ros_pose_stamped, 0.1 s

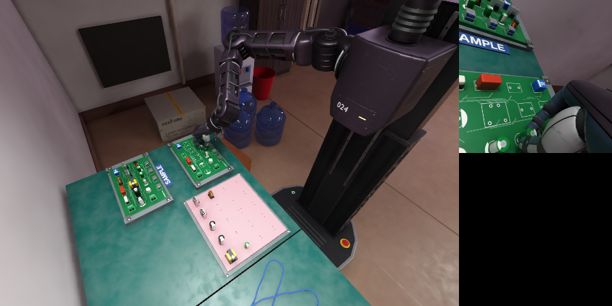R 425 -342 28, 2 -2 -100, 66 -75 3, 2, tips 13 28 105, 13 49 106, 6 38 53, -8 36 47, -18 35 42. Base. Camera 682 225 640, -39 -57 -73, -83 56 1
pose: {position: {x: 0.4253, y: -0.3422, z: 0.0285}, orientation: {x: 0.936, y: 0.351, z: 0.006, w: 0.011}}
gripper: {position: 0.0025}
thumb: {thumb_x: 0.0131, thumb_y: 0.0285, thumb_z: 0.1051}
index: {index_x: 0.0132, index_y: 0.0488, index_z: 0.1059}
middle: {middle_x: 0.0057, middle_y: 0.0383, middle_z: 0.0526}
ring: {ring_x: -0.0081, ring_y: 0.0362, ring_z: 0.0466}
little: {little_x: -0.0184, little_y: 0.0353, little_z: 0.0423}
base: {forward: 0.0000, left: 0.0000, turn_left: 0.000}

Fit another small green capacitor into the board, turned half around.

pose: {position: {x: 0.4248, y: -0.3425, z: 0.0243}, orientation: {x: 0.936, y: 0.351, z: 0.006, w: 0.012}}
gripper: {position: 0.0000}
thumb: {thumb_x: 0.0142, thumb_y: 0.0406, thumb_z: 0.1016}
index: {index_x: 0.0155, index_y: 0.0375, index_z: 0.1019}
middle: {middle_x: 0.0057, middle_y: 0.0383, middle_z: 0.0524}
ring: {ring_x: -0.0082, ring_y: 0.0364, ring_z: 0.0464}
little: {little_x: -0.0181, little_y: 0.0353, little_z: 0.0423}
base: {forward: -0.0001, left: 0.0001, turn_left: 0.000}
